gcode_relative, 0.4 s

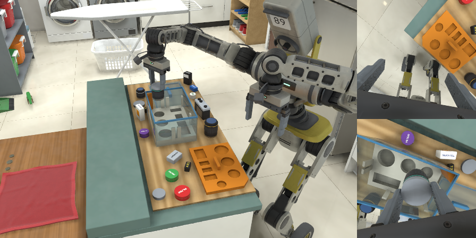R 394 -407 218, 0 -1 -100, 9 -100 1, 51. L 386 118 283, 0 0 -100, 0 -100 0, 110. Base. Camera 1133 560 871, -55 -62 -56, -74 67 -2

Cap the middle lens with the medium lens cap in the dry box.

T1 G91 G1 X6.1 Y23.0 Z-1.3 A0.0 B0.0 C0.0 S38.0
